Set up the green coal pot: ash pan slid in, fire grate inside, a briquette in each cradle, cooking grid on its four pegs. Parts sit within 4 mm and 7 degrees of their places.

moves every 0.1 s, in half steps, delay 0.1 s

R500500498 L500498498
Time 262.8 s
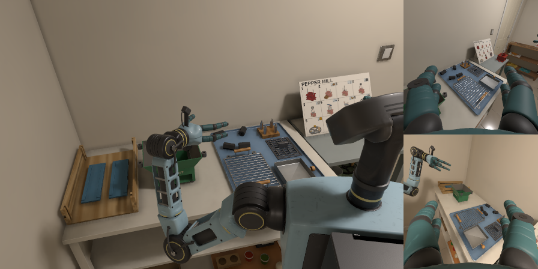C533 R628622454411517543539479590112t519434631i519566631m481566631r481434631e686674386 L497625457559521578581494441111t519566631i519434631m481434631r481566631e473685388

B502497504
B506490513
R504500498 B512481526
B518472539
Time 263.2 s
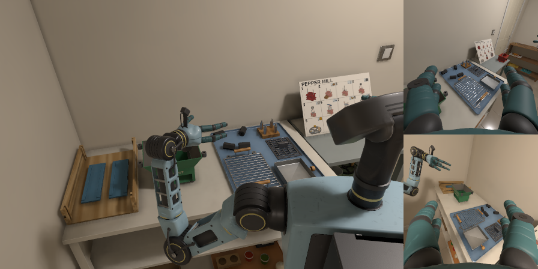C533 R627622457410518539535479591112t519434631i519566631m481566631r481434631e689674392 L496625455556521580583493444111t519566631i519434631m481434631r481566631e476685385

B524463551
B529456560
L504500500 B532452567
B535449572
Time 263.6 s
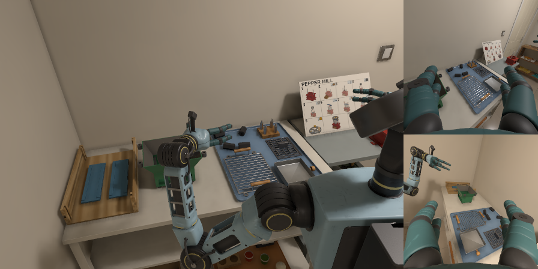C533 R628622474404517523519479596112t519434631i519566631m481566631r481434631e699674420 L500625449541521589591494460111t519566631i519434631m481434631r481566631e491685376

B536448575
B536448575
B535449572
B532452567
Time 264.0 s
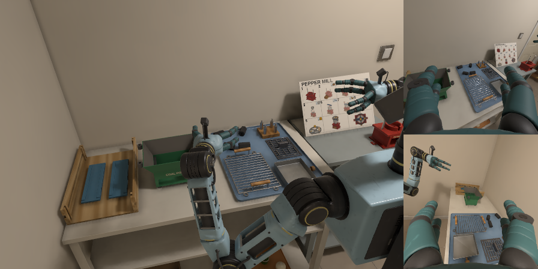C533 R623622495401517501497479598112t519434631i519566631m481566631r481434631e705674458 L504625441520521596598494481111t519566631i519434631m481434631r481566631e512685369

B528457560
B524464551
B519472540
B512481527
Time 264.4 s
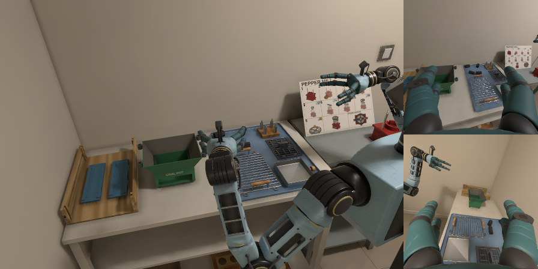C533 R618623509403517485482480596112t519434631i519566631m481566631r481434631e703674485 L508625437504521598600494497111t519566631i519434631m481434631r481566631e527685366

B506490514
hold
hold
hold
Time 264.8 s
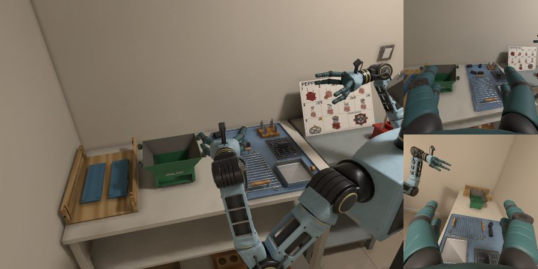C533 R616622510403517483479479596112t519434631i519566631m481566631r481434631e703674489 L508625436502521598600494499111t519566631i519434631m481434631r481566631e529685366

hold
hold
hold
hold
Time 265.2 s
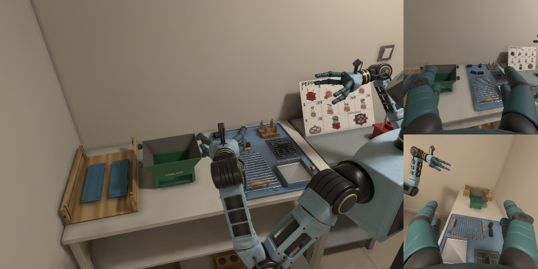C533 R616622510403517483479480596112t519434631i519566631m481566631r481434631e703674489 L508625436502521598600493499111t519566631i519434631m481434631r481566631e529685366

hold
hold
hold
hold
R502504498498500498500
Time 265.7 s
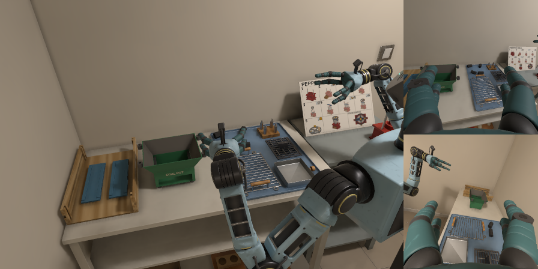C533 R616622510403517483479479596112t519434631i519566631m481566631r481434631e703674489 L508625436502521598600493499111t519566631i519434631m481434631r481566631e529685366

R502510496494502496500t500506500i500494500m500494500r500506500
R500522492487504489500t500512500i500488500m500488500r500512500
R501532490481504485500t500511500i500489500m500489500r500511500
R501544488475506479500t500511500i500489500m500489500r500511500
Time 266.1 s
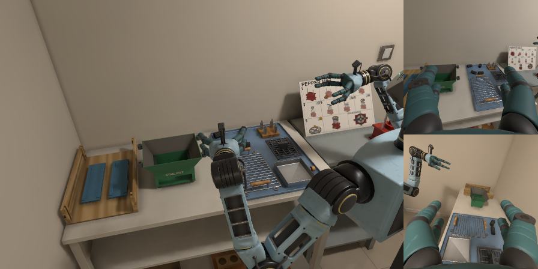C533 R616626509404521483480486597095t519445631i519556632m481556632r481444632e704675488 L508625436502521598600493499111t519566631i519434631m481434631r481566631e529685366

R499552486471508474500t500511500i500489500m500489500r500511500
R499558486469510472500t500511500i500489500m500489500r500511500
R499560486469512472500t500511500i500490500m500490500r500510500
R499558486469512472500t500511500i500490500m500490500r500510500
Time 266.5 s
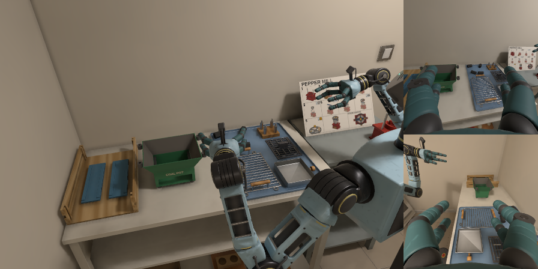C533 R615635508407532484485506599070t519458631i519544632m481544632r481456632e708674487 L508625436502521598600493499111t519566631i519434631m481434631r481566631e529685366

R499560486467514472500t500511500i500489500m500489500r500511500
R499558486469514472500t500512499i500489499m500489499r500511499
R499558484469516472500t500512499i500489499m500489499r500511499
R499558484469516472500t500512500i500488500m500488500r500512500
